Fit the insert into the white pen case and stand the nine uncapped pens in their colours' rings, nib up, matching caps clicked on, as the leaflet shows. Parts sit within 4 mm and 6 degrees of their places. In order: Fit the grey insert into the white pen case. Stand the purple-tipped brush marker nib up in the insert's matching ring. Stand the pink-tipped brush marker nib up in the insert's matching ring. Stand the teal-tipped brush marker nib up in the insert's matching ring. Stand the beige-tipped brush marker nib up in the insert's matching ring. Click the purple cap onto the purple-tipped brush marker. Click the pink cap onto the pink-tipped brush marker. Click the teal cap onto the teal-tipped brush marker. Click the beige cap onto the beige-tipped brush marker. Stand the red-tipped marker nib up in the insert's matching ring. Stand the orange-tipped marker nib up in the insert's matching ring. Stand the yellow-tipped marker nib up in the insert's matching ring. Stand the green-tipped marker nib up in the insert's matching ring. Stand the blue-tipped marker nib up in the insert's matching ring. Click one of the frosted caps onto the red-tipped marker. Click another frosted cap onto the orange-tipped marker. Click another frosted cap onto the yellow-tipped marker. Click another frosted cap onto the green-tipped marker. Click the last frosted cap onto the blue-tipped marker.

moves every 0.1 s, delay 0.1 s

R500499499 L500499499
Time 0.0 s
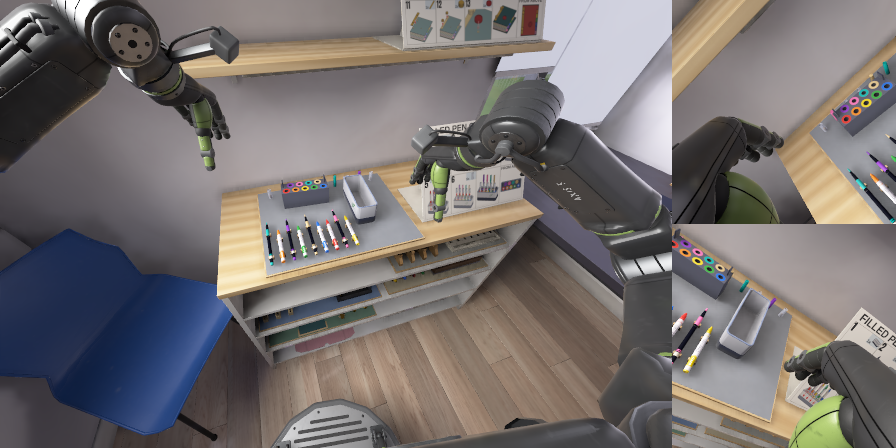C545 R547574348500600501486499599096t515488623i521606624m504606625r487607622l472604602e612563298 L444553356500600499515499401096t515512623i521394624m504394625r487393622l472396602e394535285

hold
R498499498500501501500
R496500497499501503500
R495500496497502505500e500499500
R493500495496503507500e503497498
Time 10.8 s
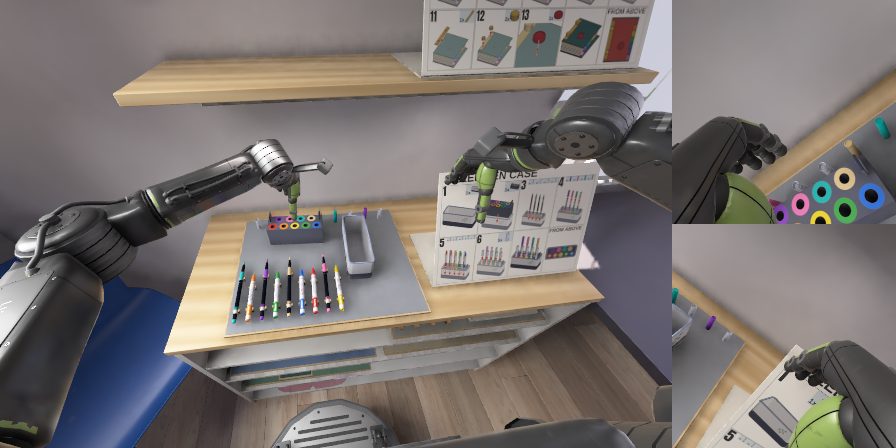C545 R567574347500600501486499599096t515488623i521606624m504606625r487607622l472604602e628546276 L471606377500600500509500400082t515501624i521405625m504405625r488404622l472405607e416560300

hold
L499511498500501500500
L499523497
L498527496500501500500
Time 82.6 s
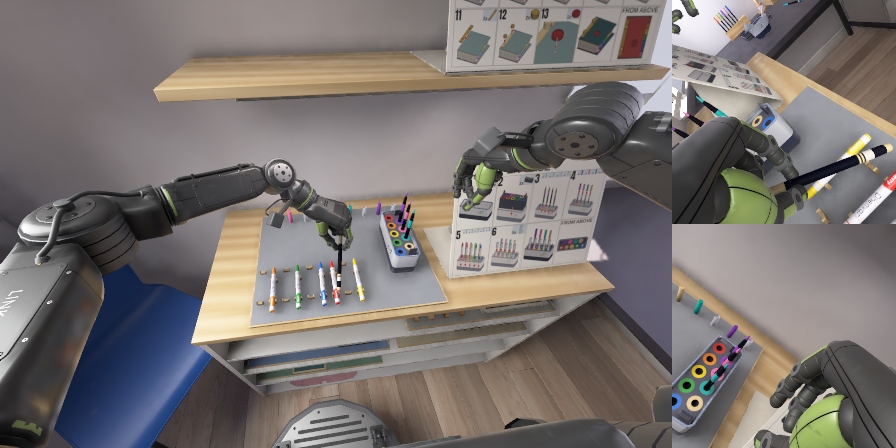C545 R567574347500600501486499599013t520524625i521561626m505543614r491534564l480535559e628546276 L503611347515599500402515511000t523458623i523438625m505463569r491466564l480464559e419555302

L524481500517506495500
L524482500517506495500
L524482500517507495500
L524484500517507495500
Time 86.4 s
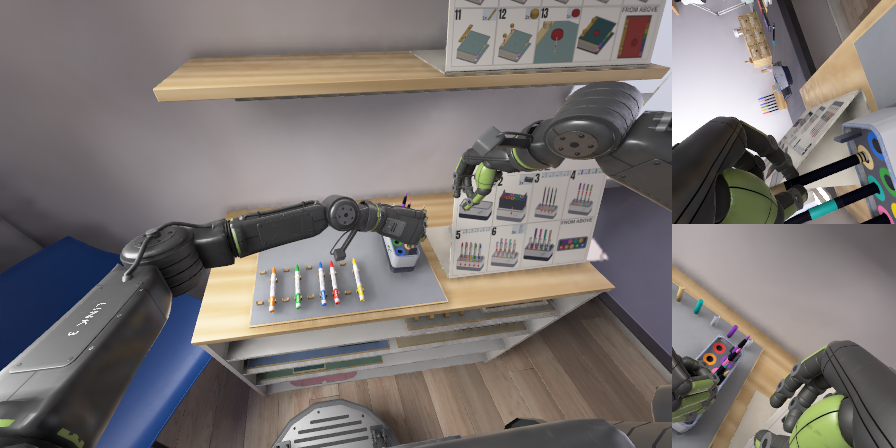C545 R567574347500600501486499599013t520524625i521561626m505543614r491534564l480535559e628546277 L548603354556544570422499563000t523458623i523438625m505463569r491466564l480464559e437573303

L499520499
L499511499
hold
hold
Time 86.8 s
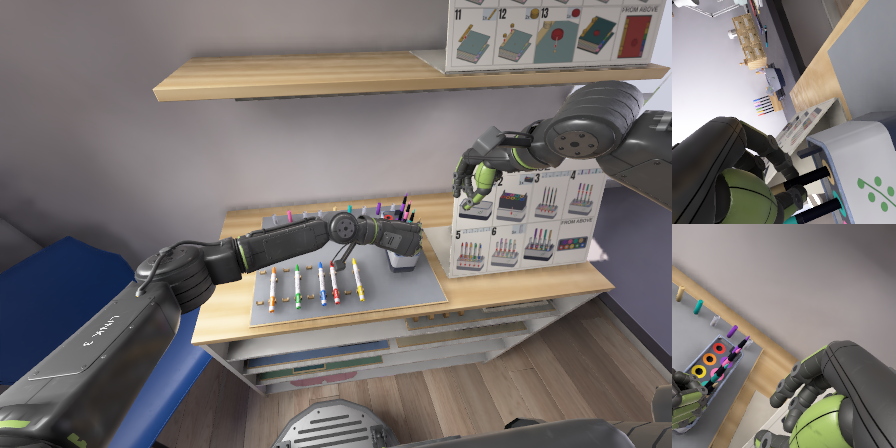C545 R567574347500600501486499599013t520524625i521561626m505543614r491534564l480535559e628546277 L548612354556543571422499563000t523458623i523438625m505463569r491466564l480464559e438580301

Lt501509502i500497500
Lt502514503
Lt503516503
Lt500506501i499496500
Lt498496500
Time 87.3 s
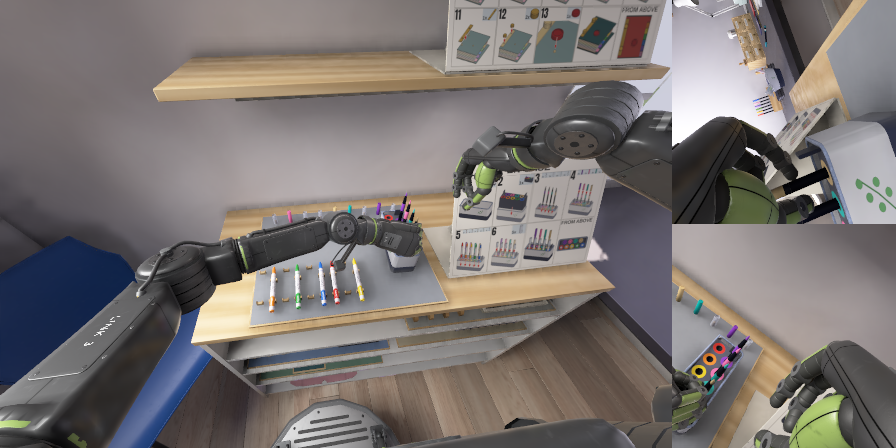C545 R567574347500600501486499599013t520524625i521561626m505543614r491534564l480535559e628546277 L548612354556544571422499563006t525470626i523436625m505463569r491466564l480464559e438580301

Lt497492499i499499501
Lt497493499
hold
Lt499498500
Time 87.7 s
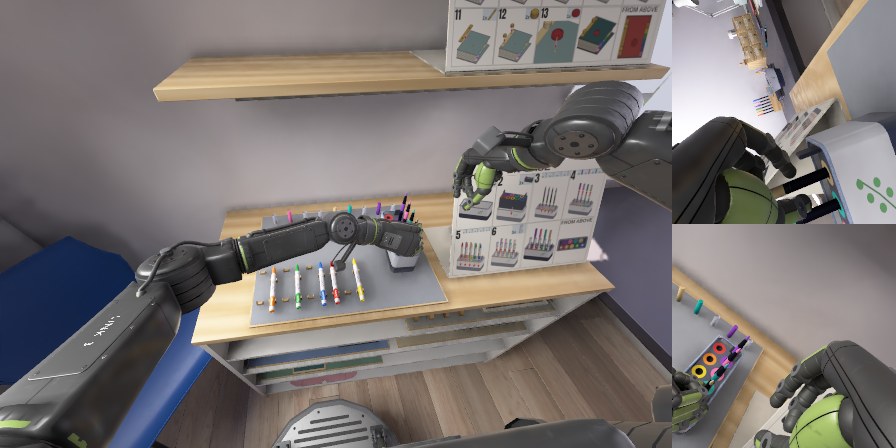C545 R567574347500600501486499599013t520524625i521561626m505543614r491534564l480535559e628546277 L548612354556543571422499563002t522465625i522433626m505463569r491466564l480464559e438580301

hold
Lt500499500i499500500
hold
hold
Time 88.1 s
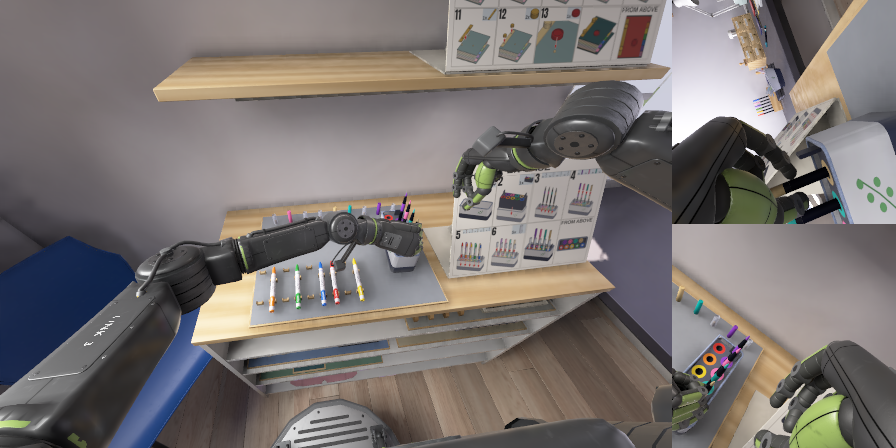C545 R567574347500600501486499599013t520524625i521561626m505543614r491534564l480535559e628546277 L548612354556543571422499563000t521464625i521434626m505463569r491466564l480464559e438580301

hold
L492494491
L483489484e477483503
L469485485497498500500e467478502
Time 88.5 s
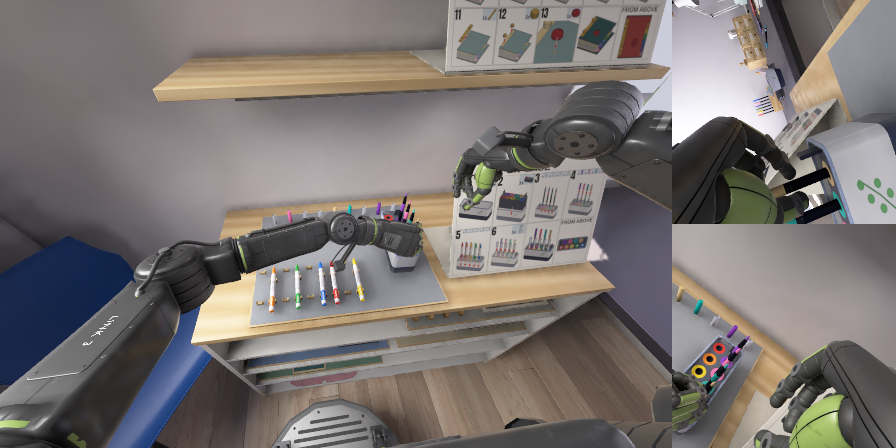C545 R567574347500600501486499599013t520524625i521561626m505543614r491534564l480535559e627546277 L547611353556544571422499563000t521463625i521434626m505463569r491466564l480464559e436579301

R496500500500500499500 L457485490494497500500e459482496
R486506508502499494500 L449486495493496500500e456486491
R475512518503497489500 L446487498492495500500e456491486
R466518526504496485500 L445487499492495499500e458493483
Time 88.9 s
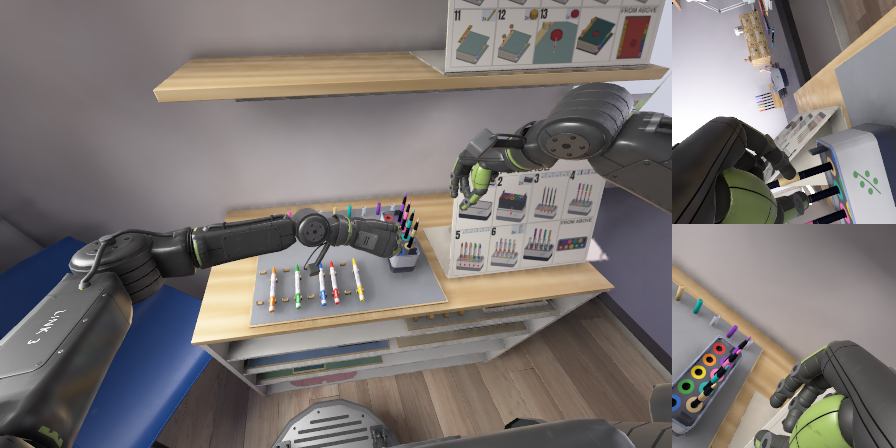C545 R565575349503600502485499599013t520524625i521561626m505543614r491534564l480535559e626546280 L531606348553548570419503559000t521463625i521434626m505463569r491466564l480464559e419571300

R463522530505496483500 L445488499492495499500e460494480
R463525532505496482500 L446487499492495500500e463495478
R465526532506496481500 L447487499492495500500e466495477
R467529532506495481500 L447488499492495500500e468494476
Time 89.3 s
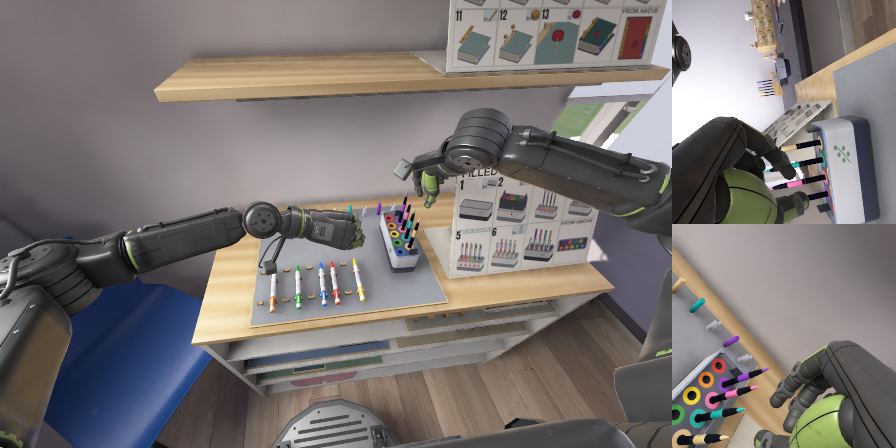C545 R551584361526596508479497598013t520524625i521561626m505543614r491534564l480535559e612546300 L508601348548556568415510552000t521463625i521434626m505463569r491466564l480464559e402568290

R470531532506495481500 L447487499492495500500e470495474
R473533534506495481500 L446486499492495500500e473495474
R476535534506495481500 L446488499492495500500e475493474
R479537534506496481500 L447488499492495500500e478492475
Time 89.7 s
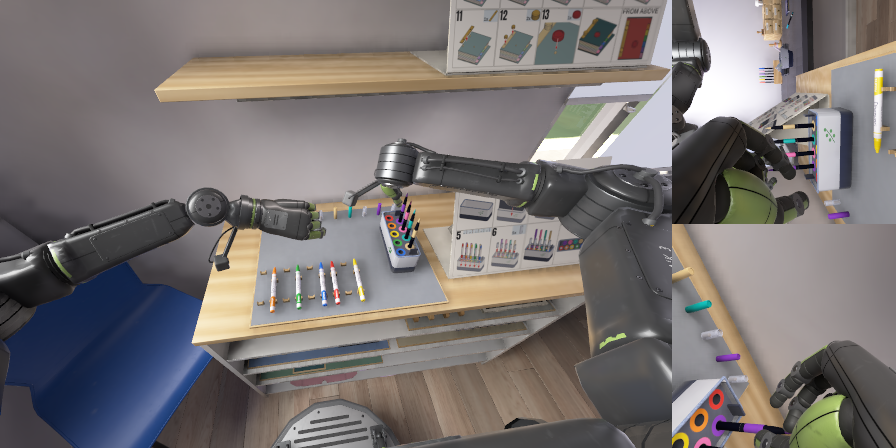C545 R539597376551584518471497596013t520524625i521561626m505543614r491534564l480535559e592550315 L485596347543564564411516544000t521463625i521434626m505463569r491466564l480464559e388565279

R482537534506496482500 L447487500492495500500e481492476
R486539534505495482500 L447487500492495500500e484492478
R489539533505495483500 L447487500492495500500e486492479
R492534528505496486500 L448488499492495500500e488491481
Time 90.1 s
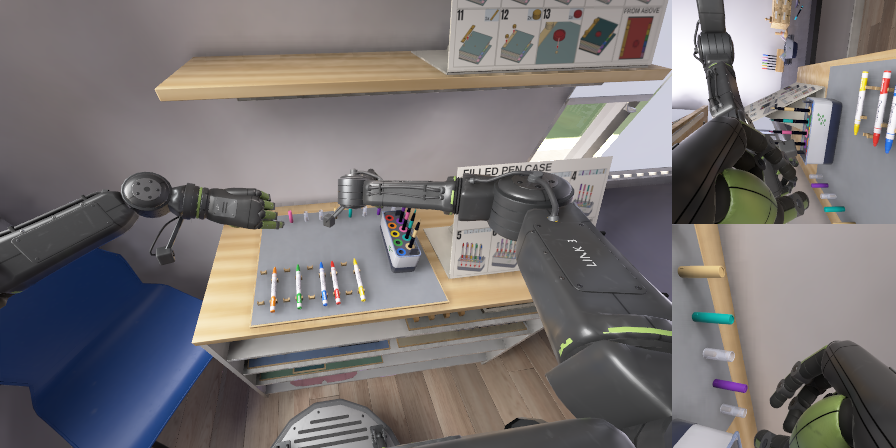C545 R532613391570566527465499594013t520524625i521561626m505543614r491534564l480535559e571558321 L462592346539571559409521535000t521463625i521434626m505463569r491466564l480464559e380561267

R495525521504497489500 L450488499492495500500e491492485
R499514512502498494500 L458489500493496500500e494494489
L469491500495497500500e497495495
L484495499
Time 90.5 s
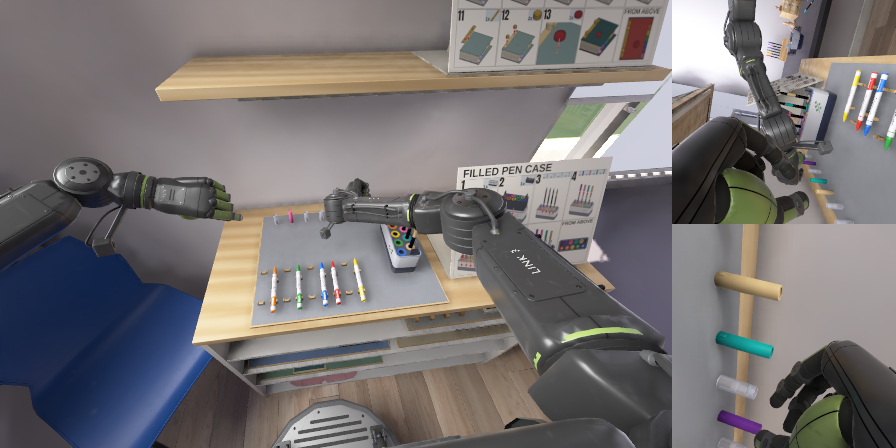C545 R529624401579551533461500592013t520524625i521561626m505543614r491534564l480535559e557566321 L441587346536577553407526526000t521463625i521434626m505463569r491466564l480464559e376558260

L496498499
hold
hold
hold
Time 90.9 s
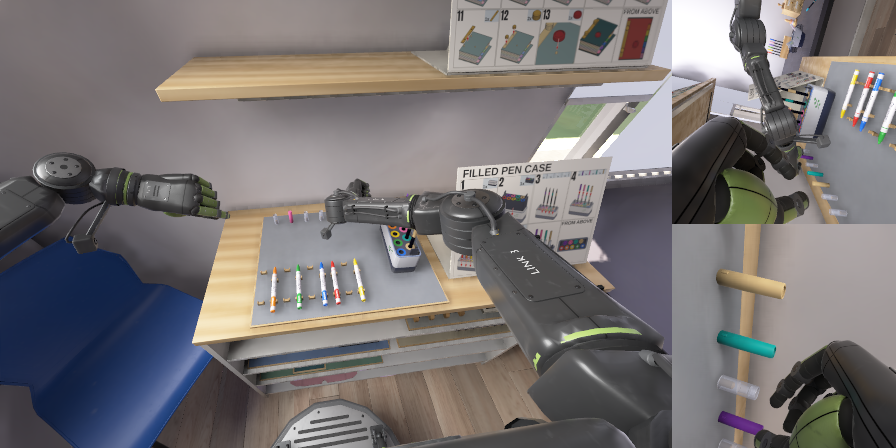C545 R529624401579552534461500592013t520524625i521561626m505543614r491534564l480535559e557566321 L436586346535578552406526524000t521463625i521434626m505463569r491466564l480464559e375558259

hold
R502499499 L503499499
R503499499 L504499499
hold
hold
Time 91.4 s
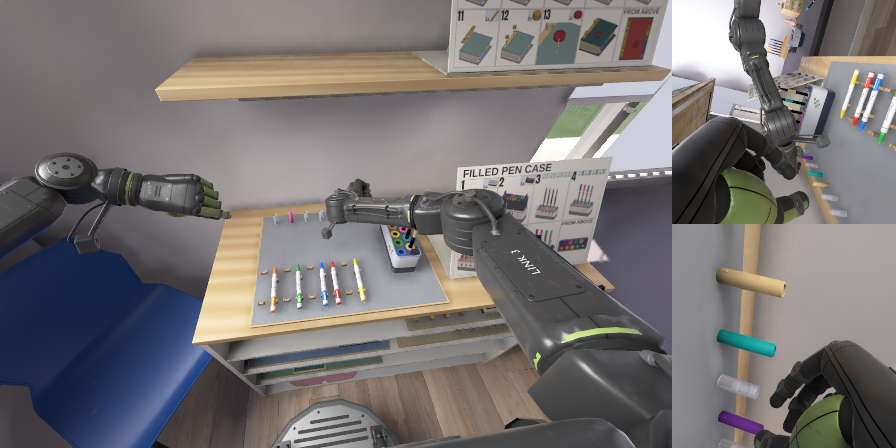C545 R530624401579552534461500592013t520524625i521561626m505543614r491534564l480535559e558566321 L436587346535578552406526524000t521463625i521434626m505463569r491466564l480464559e375558259

hold
R510505502 L501499499
R519511505
R521513506
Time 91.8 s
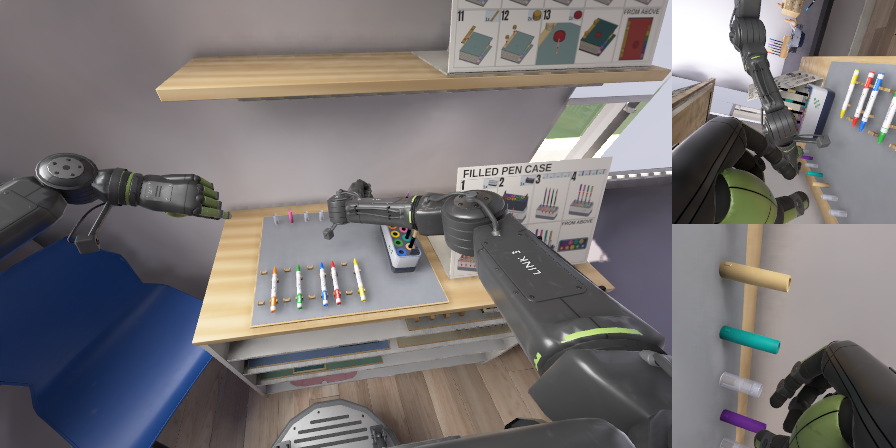C545 R533626402579552534461500592013t520524625i521561626m505543614r491534564l480535559e559566321 L437587346535578552406526524000t521463625i521434626m505463569r491466564l480464559e376558259

R517510504
R509505502
hold
hold
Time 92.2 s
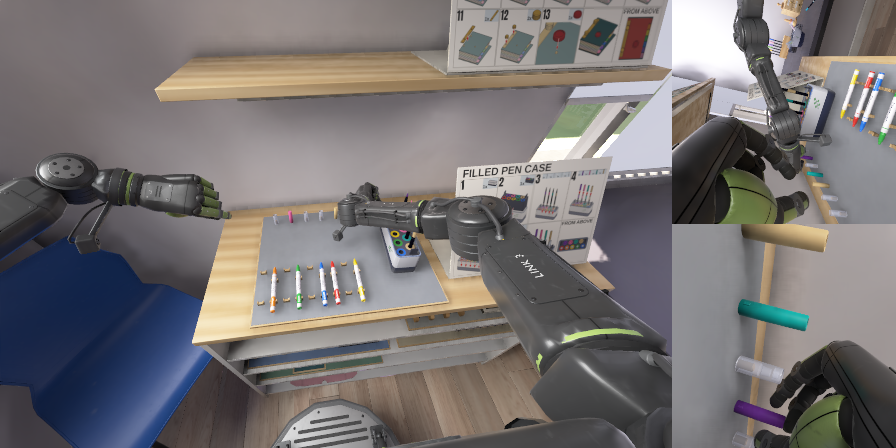C545 R538629404579552534461500592013t520524625i521561626m505543613r491534564l480535559e561569321 L436587346535578552406526524000t521463625i521434626m505463569r491466564l480464559e375558259

Rm500501501
Rt500508500i500496500
Rt499509500i500492497
Ri500492497m500501502
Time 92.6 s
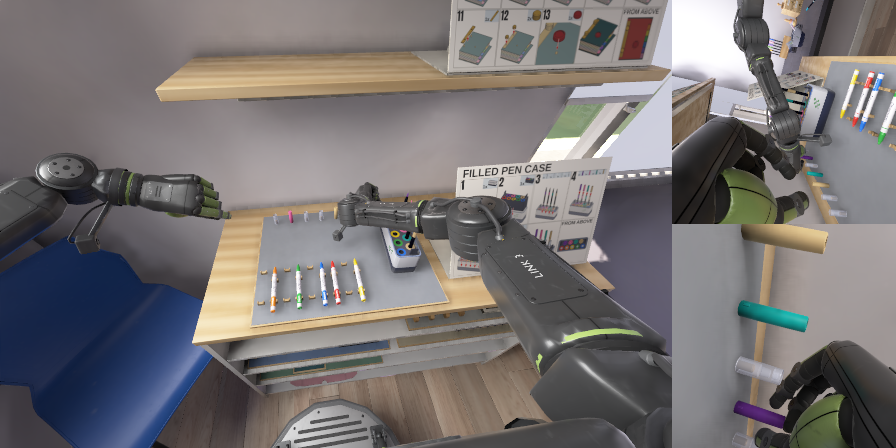C545 R538629404579552534461500592008t520528625i521559626m505543614r491534564l480535559e561569321 L436587346535578552406526524000t521463625i521434626m505463569r491466564l480464559e375558259

Ri500492497
Rt500504500i499492497
Rt500506499
Rt500508498m500502501
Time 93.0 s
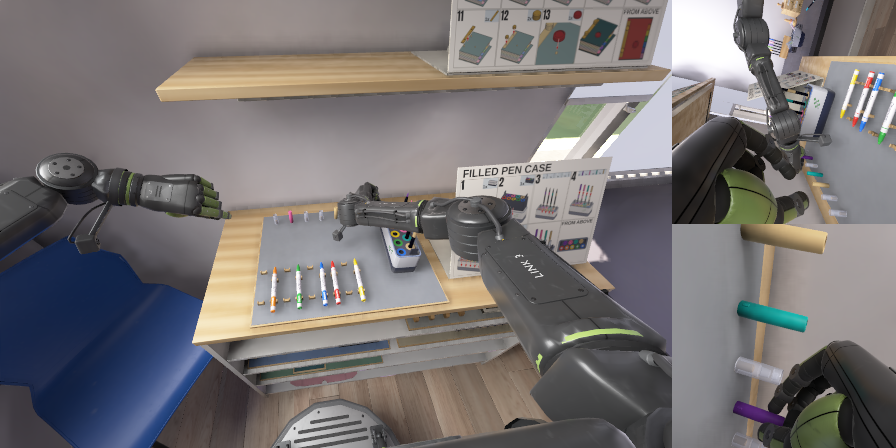C545 R538629404579552534461500592002t520531625i521553623m505542614r491534564l480535559e561569321 L436587346535578552406526524000t521463625i521434626m505463569r491466564l480464559e375558259

Rt500510498i500493497m500503501
Rt502511498
Rm500503501
R502500499
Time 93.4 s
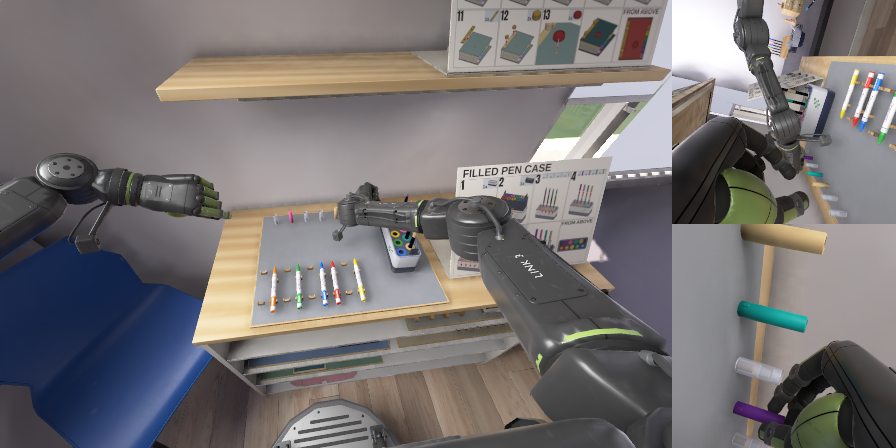C545 R538629404579552534461500592002t520532626i522553624m505544614r491534564l480535559e561569321 L436587346535578552406526524000t521463625i521434626m505463569r491466564l480464559e375558259

hold
hold
Rt502493499i500504500m500497499
Rt505495498m500496499
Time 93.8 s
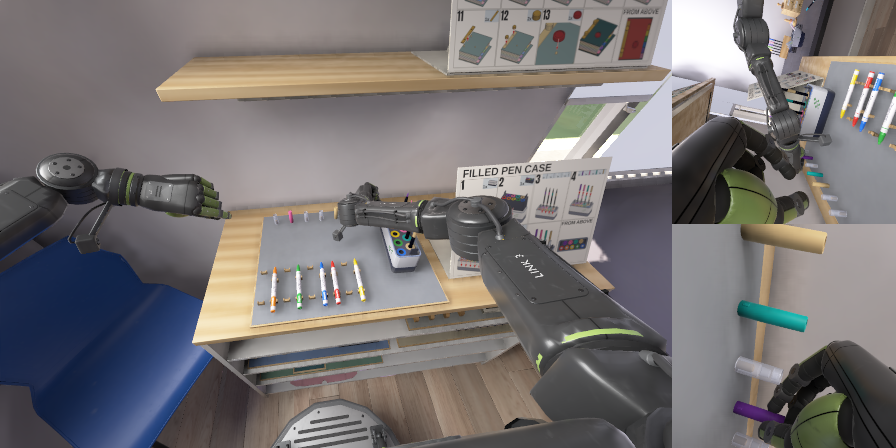C545 R538629404579552534460500592002t520532626i522554624m505545614r491534564l480535559e561569321 L436587346535578552406526524000t521463625i521434626m505463569r491466564l480464559e375558259

Rt507496498m500496500
Rt502491499i500504500m500497500
Rt497493501i500502500m500500501
Rt496496501m500503502
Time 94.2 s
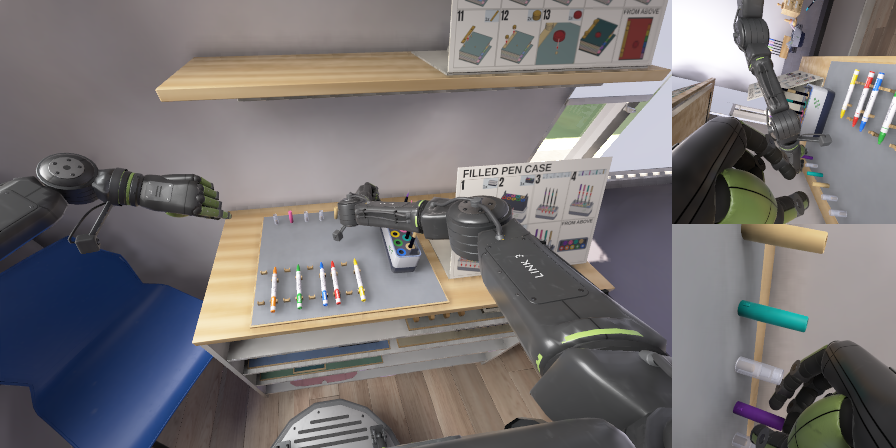C545 R538629404579552534460500592011t525524624i522559623m505540613r491534564l480535559e561569321 L437587346535578552406526524000t521463625i521434626m505463569r491466564l480464559e375558259

Rm500505502
Rm500504501
Rm500504500
Rt499500500m500504500
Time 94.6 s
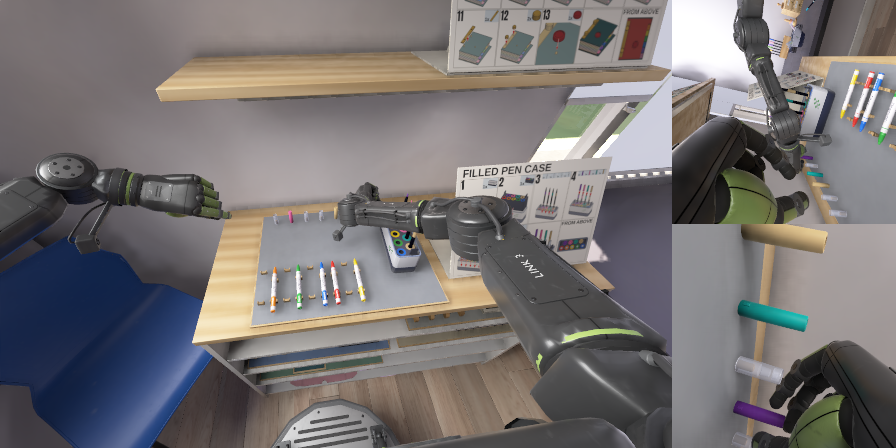C545 R538629404579552534461500592015t522522625i522559623m505543614r491534564l480535559e561569321 L437587346535578552406526524000t521463625i521434626m505463569r491466564l480464559e375558259

Rm500503501
Rm500501502
Rm500497501
Rm500496500
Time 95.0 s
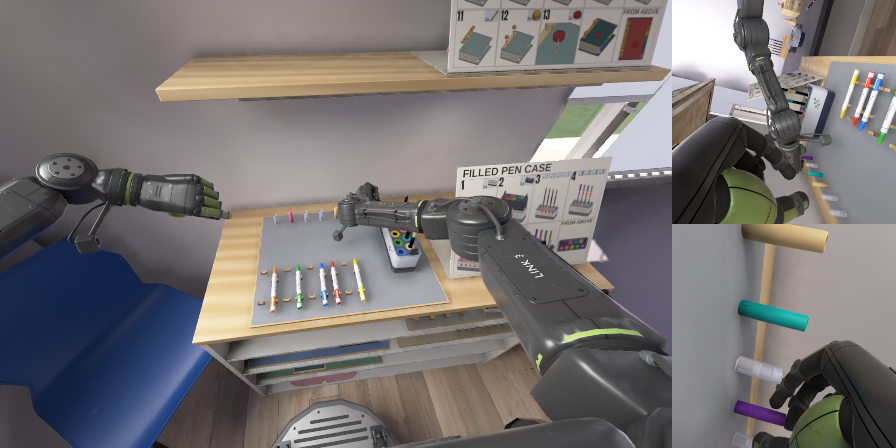C545 R538629404579552534461500592015t521522625i522559623m505544613r491534564l480535559e561569321 L436587346535578552406526524000t521463625i521434626m505463569r491466564l480464559e375558259

R502499500m500496500
R503499500
Rm500501502
Rm500504503
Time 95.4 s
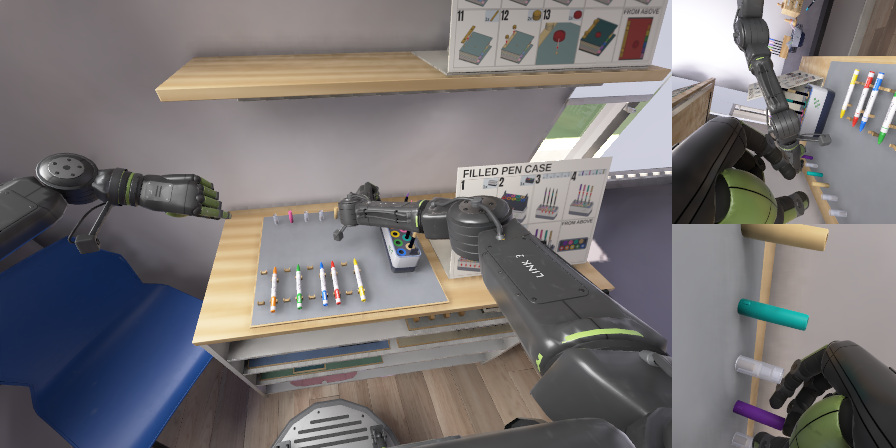C545 R538629404579552534461500592013t521522625i522559623m505539613r491534564l480535559e561569321 L437587346535578552406526524000t521463625i521434626m505463569r491466564l480464559e375558259

Rm500505502
Rm500504500
Rm500504500
Rm500504500
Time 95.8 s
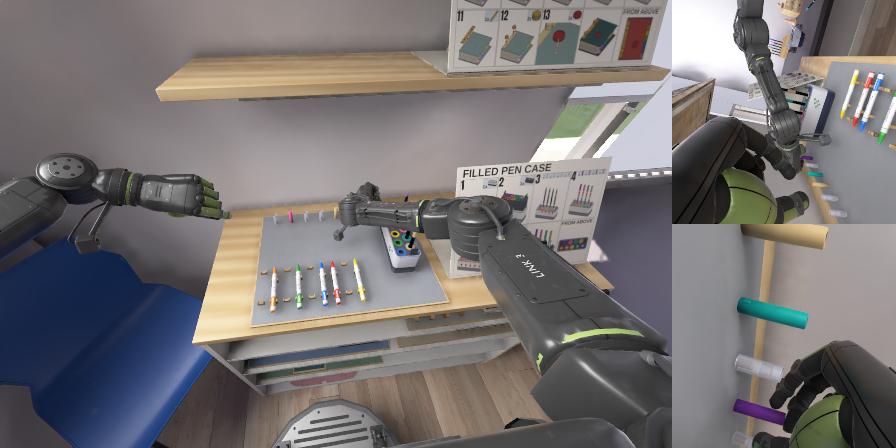C545 R538629404579552534461500592015t521522625i522559623m505543613r491534564l480535559e561569321 L436587346535578552406526524000t521463625i521434626m505463569r491466564l480464559e375558259

Rm500503502
Rt499501500i500498500m500501502
Rt499509500i499492497m500498501
Rm500496500
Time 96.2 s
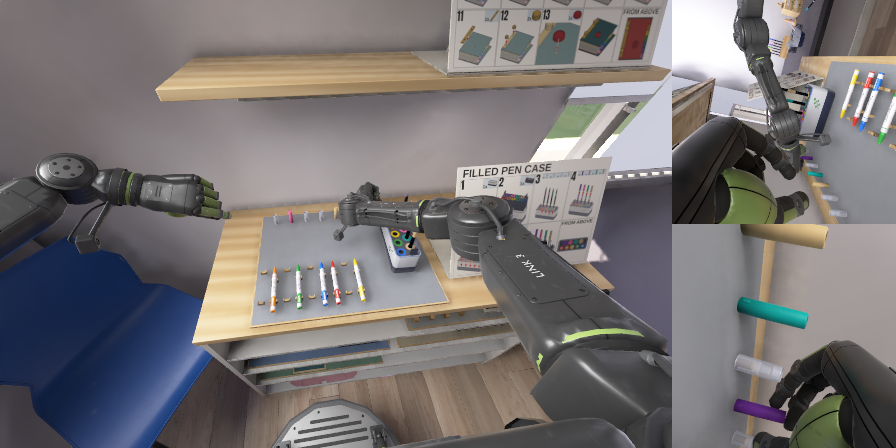C545 R538629404579552534461500592014t521523625i522558624m505544614r491534564l480535559e561569321 L436587346535578552406526524000t521463625i521434626m505463569r491466564l480464559e375558259

Rt500509500i499492497m500496500
Rt500505500i499492496m500497500
Rt500507499i499492496m500499500
Rt500511498m500502501
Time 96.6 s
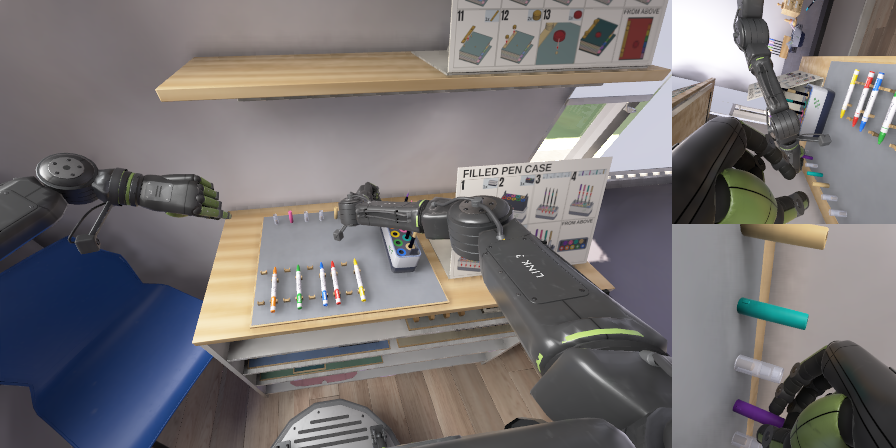C545 R538629404579552534461500592002t520529626i521551621m505539613r491534564l480535559e561569321 L437587346535578552406526524000t521463625i521434626m505463569r491466564l480464559e375558259

Rt500514497m500505502
Rt500515496m500504501
Rt501515496m500505501
Rt503514496m500505501
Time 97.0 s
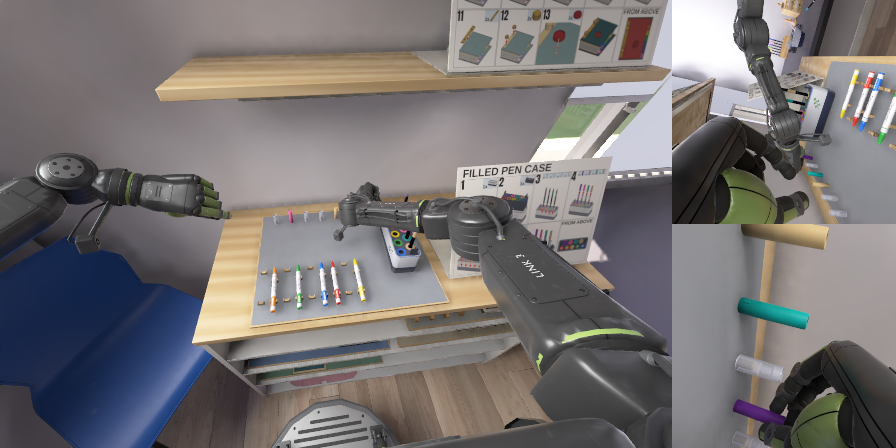C545 R538629404579552534461500592001t519532625i521553621m505542613r491534564l480535559e561569321 L436587346535578552406526524000t521463625i521434626m505463569r491466564l480464559e375558259

hold
hold
hold
Re501509498
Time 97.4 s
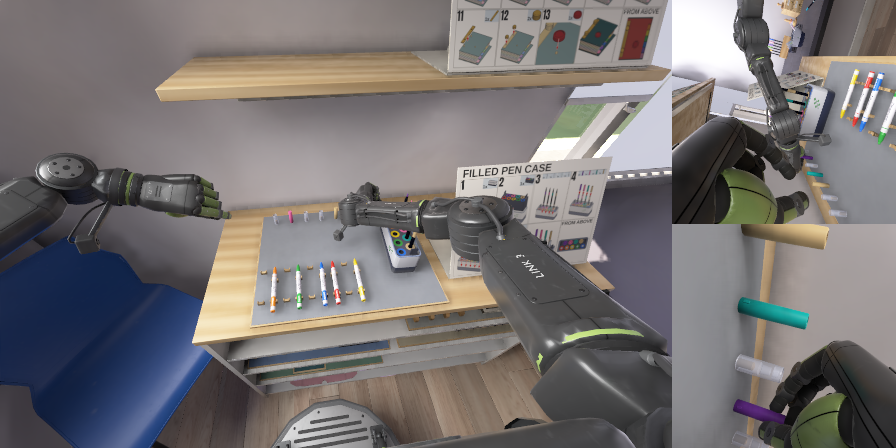C545 R538629404579552534461500592003t520532625i521553621m505546613r491534564l480535559e561569321 L436587346535578552406526524000t521463625i521434626m505463569r491466564l480464559e375558259

Re504517495
Rt500501499m500496500e504521493
R501500499e502522492
Rm500496500e500522491
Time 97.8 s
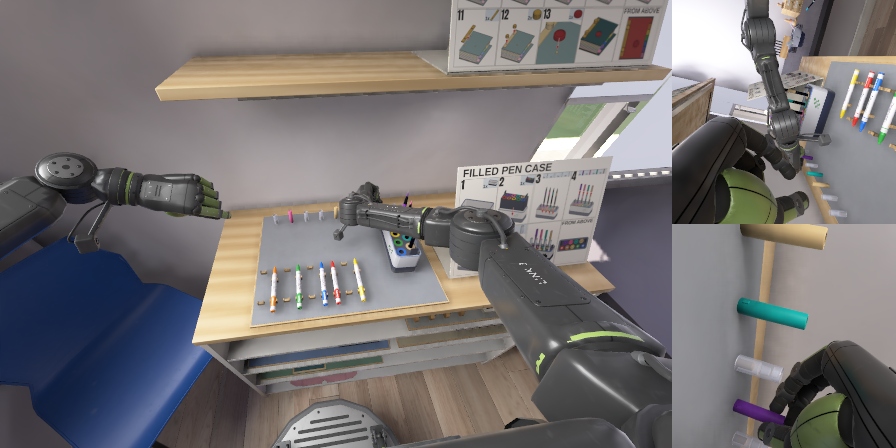C545 R538629404579552534461500592003t520530625i521552621m505544614r491534564l480535559e563574319 L436586346535578552406526524000t521463625i521434626m505463569r491466564l480464559e375558259

Rt499506499m500496500e499522491
Rt500509498e498521491
Rt502513498i500494497m500499501e496521490
Re494521489
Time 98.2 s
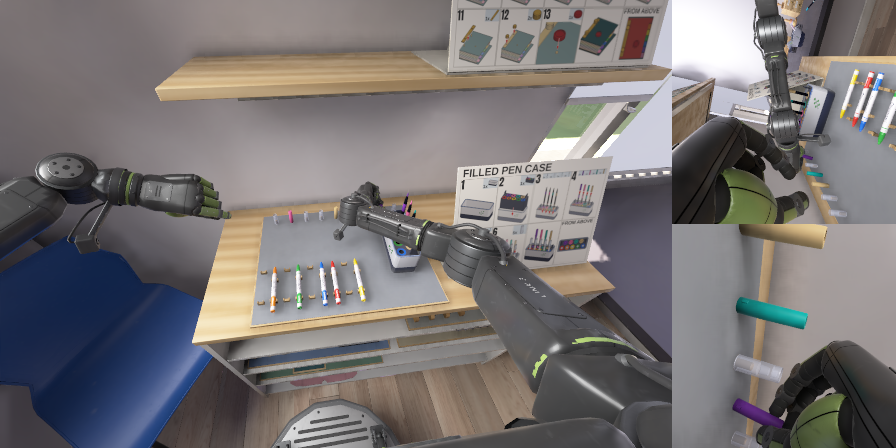C545 R538629404579552534461500592001t520529626i521550620m505540613r491534564l480535559e564583315 L436587346535578552406526524000t521463625i521434626m505463569r491466564l480464559e375558259

Rt500508498m500504500e493520489
Rt499509497m500504500e492520489
Rt499510497e490519489
Rt500512497m500505502e488518489
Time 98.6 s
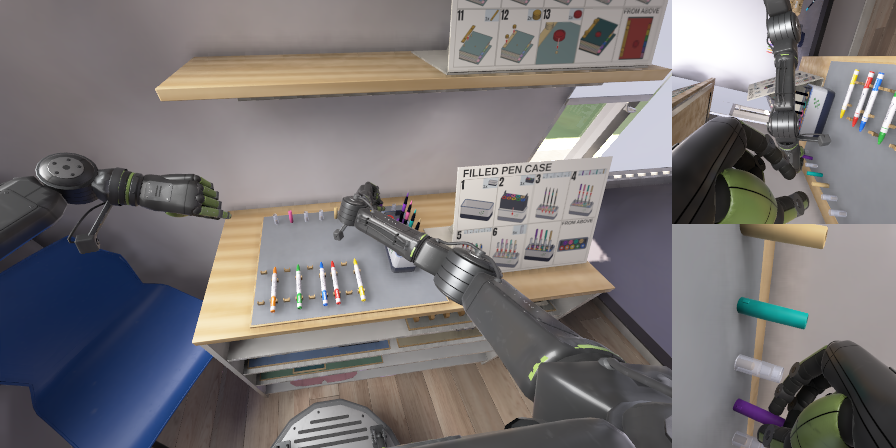C545 R538629404579552534461500592002t519530625i522551620m505542613r491534564l480535559e561591311 L436587346535578552406526524000t521463625i521434626m505463569r491466564l480464559e375558259

R501494499t502514497m500505503e491512491
R501482499t503515496m500504503e497503497
R502467498501498500500
R502457495501495500500
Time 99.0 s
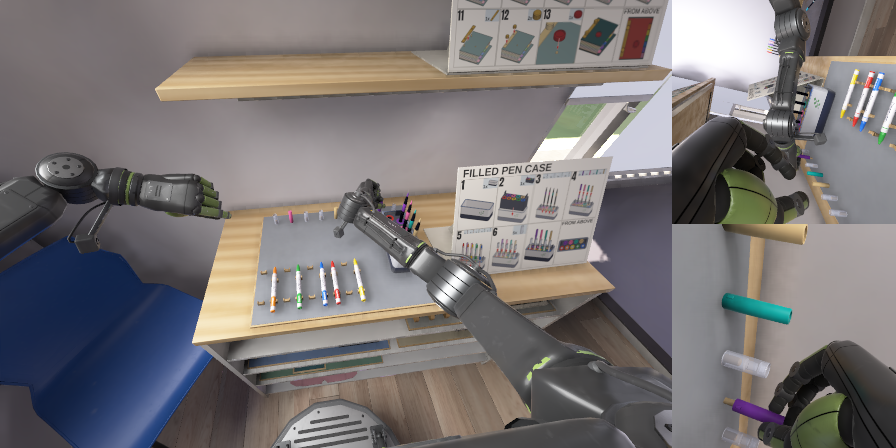C545 R538624404579552534460500592003t520532625i522552621m505546615r491534564l480535559e559596308 L437587346535578552406526524000t521463625i521434626m505463569r491466564l480464559e375558259

R505454492500492500500
R507458488500487500500
R508464485500483500500
R509470484500481500500
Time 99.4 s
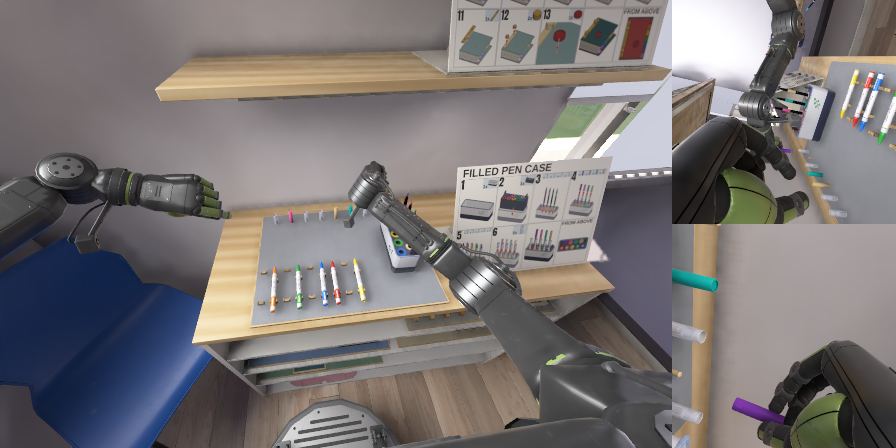C545 R540606401572551546446500584003t520532625i522553621m505546615r491534564l480535559e569595308 L437587346535578552406526524000t521463625i521434626m505463569r491466564l480464559e375558259

R509474484500481500500
R509477484500482500500
R508479485500482501500
R508481485500482501500
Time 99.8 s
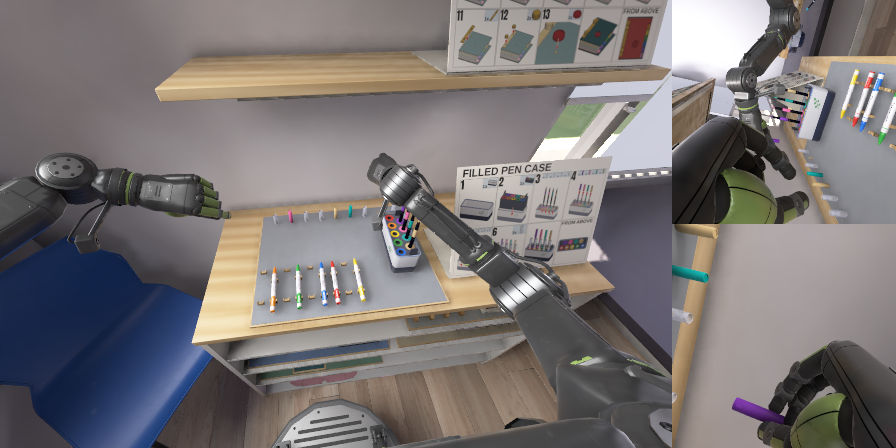C545 R542596395557551564425500566003t520532625i522553621m505546615r491534564l480535559e585593303 L436587346535578552406526524000t521463625i521434626m505463569r491466564l480464559e375558259

R509482485500482500500
R510484485500482500500
R509485485500481500500
R509486485499481500500
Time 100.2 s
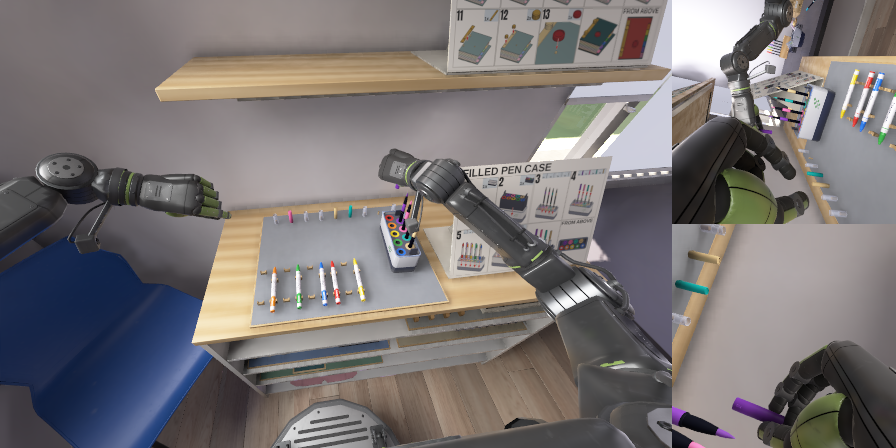C545 R545589389538551577410500544003t520532625i522553621m505546615r491534564l480535559e600587298 L436587346535578552406526524000t521463625i521434626m505463569r491466564l480464559e375558259

R509486486499482501500
R509487486500482501500
R509488486500482500500
R509489486500482500500
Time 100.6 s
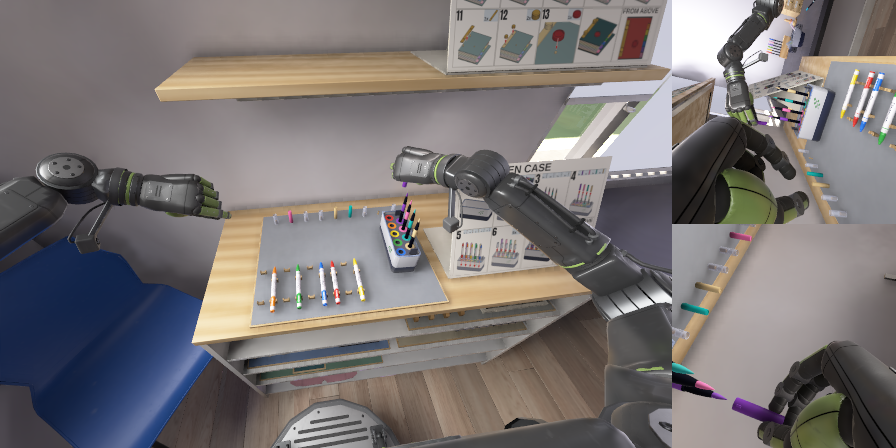C545 R547583384515552584402500517003t520532625i522553621m505546615r491534564l480535559e613578291 L436587346535578552406526524000t521463625i521434626m505463569r491466564l480464559e375558259

R509492487500482501500
R508498488500484501500
R505500491500488500500
R502500495500494500500
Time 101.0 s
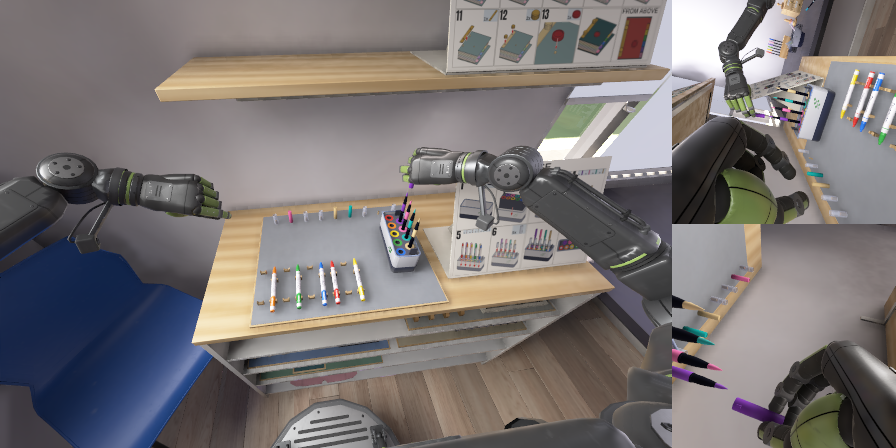C545 R550581379494552585400500493003t520532625i522553621m505546615r491534564l480535559e621571285 L436586346535578552406526524000t521463625i521434626m505463569r491466564l480464559e375558259

hold
hold
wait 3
R499499499
hold
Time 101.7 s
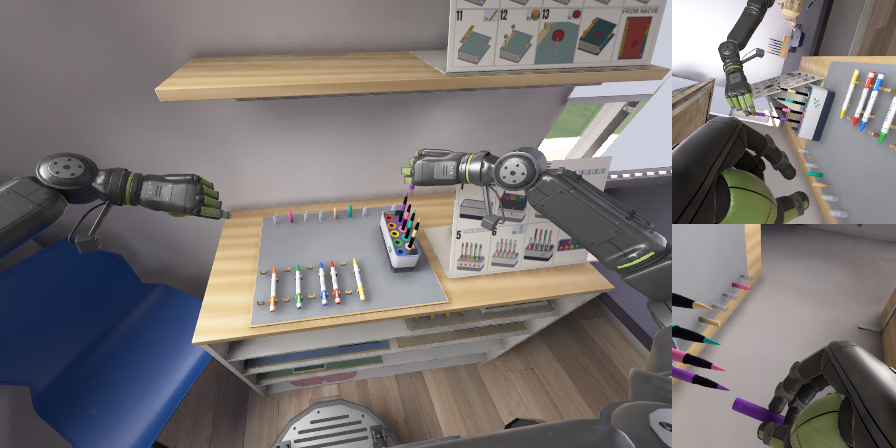C545 R550581378491552585401500490003t520532625i522553621m505546615r491534564l480535559e621570284 L436587346535578552406526524000t521463625i521434626m505463569r491466564l480464559e375558259

hold
hold
R499500498
R497501498500500499500
R495502497
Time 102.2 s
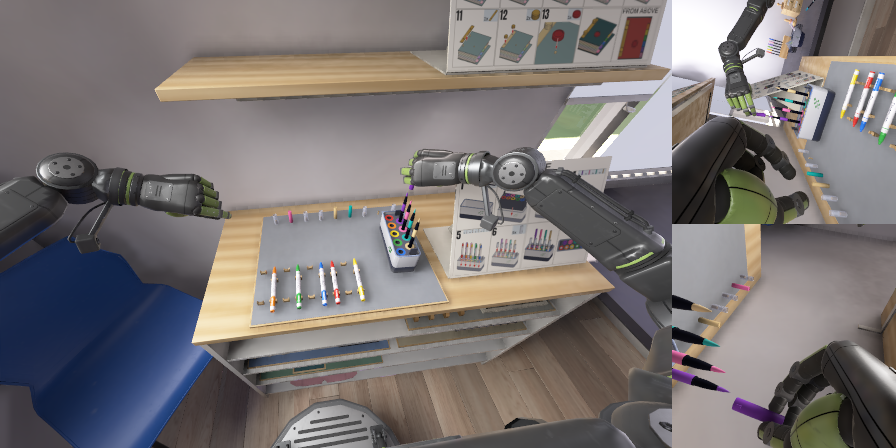C545 R549582378491552585401500490003t520532625i522553621m505546615r491534564l480535559e621571284 L436587346535578552406526524000t521463625i521434626m505463569r491466564l480464559e375558259

R494501497500500498500
R495501497
R498502498
R500503499e501497500
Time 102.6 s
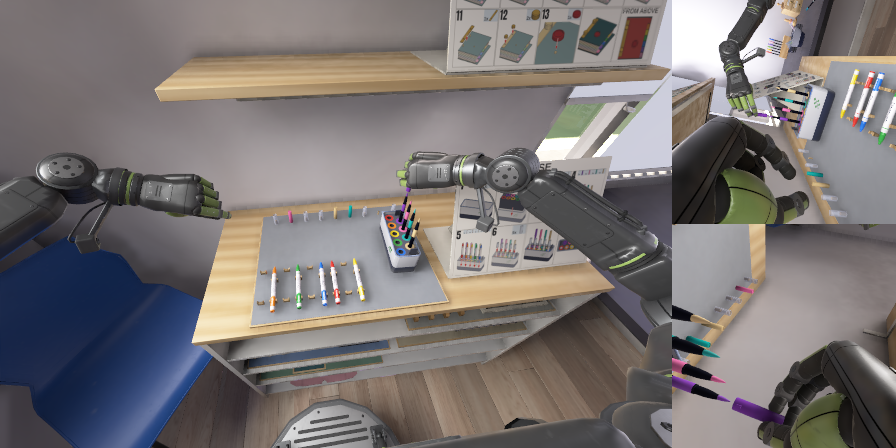C545 R547583377493552585401502490003t520532625i522553621m505546615r491534564l480535559e621571285 L436587346535578552406526524000t521463625i521434626m505463569r491466564l480464559e375558259

R501504499e501499499
R501504499e500501499
R500505499
R500504499
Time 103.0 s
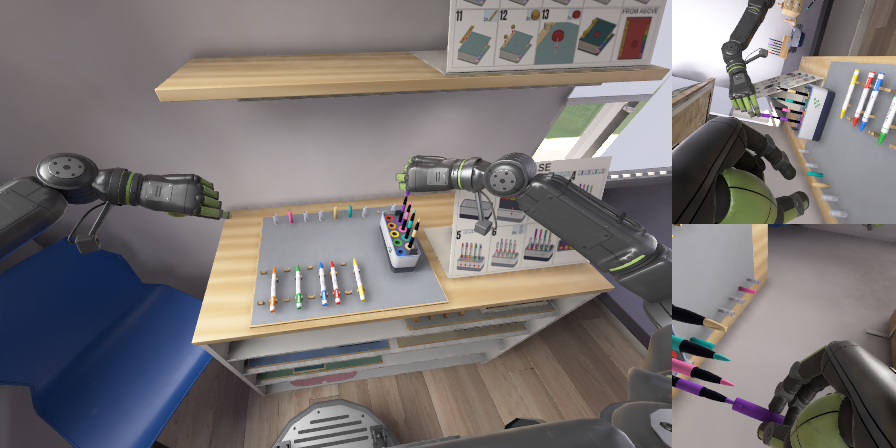C545 R548585378493552585401502490003t520532625i522553621m505546615r491534564l480535559e621571284 L436587346535578552406526524000t521463625i521434626m505463569r491466564l480464559e375558259

hold
hold
hold
R500506498
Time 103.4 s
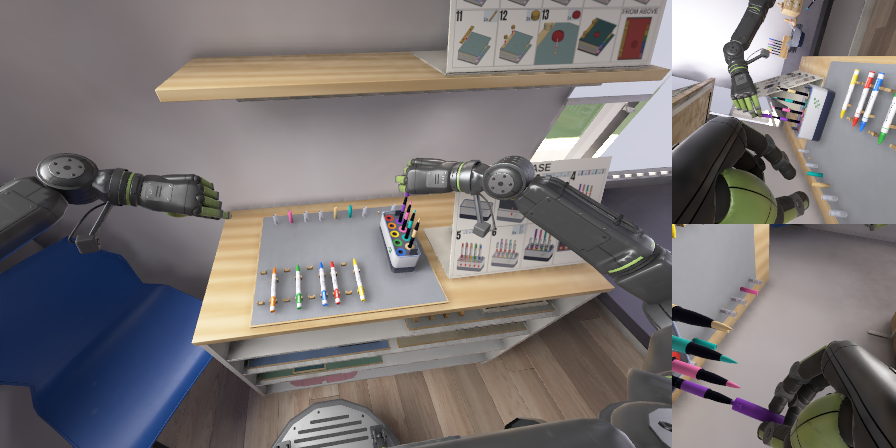C545 R548586377493552585401502490003t520532625i522553621m505546615r491534564l480535559e621571284 L436587346535578552406526524000t521463625i521434626m505463569r491466564l480464559e375558259

R500514497
R501518497
R501517497
R501514498
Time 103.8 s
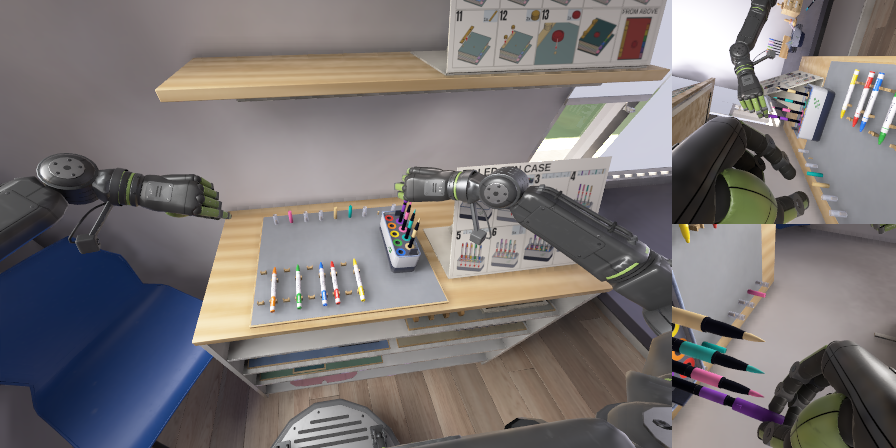C545 R548592377493552585401502490003t520532625i522553621m505546615r491534564l480535559e621573283 L436587346535578552406526524000t521463625i521434626m505463569r491466564l480464559e375558259

R500511499
R500514500t499502499m500495498
R500518501m500497500
R501520500t500504499
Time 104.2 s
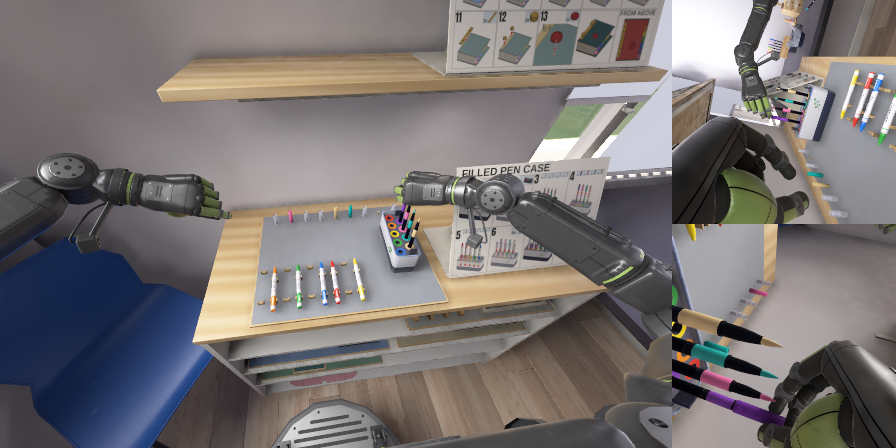C545 R548594378492550586401502490002t519529626i521550620m505542612r491534564l480535559e621574283 L436587347535578552406526524000t521463625i521434626m505463569r491466564l480464559e375558260

R501520500t501510498
R501520499t503514497i499495497
R501519499i499495497m500505505
R501513499
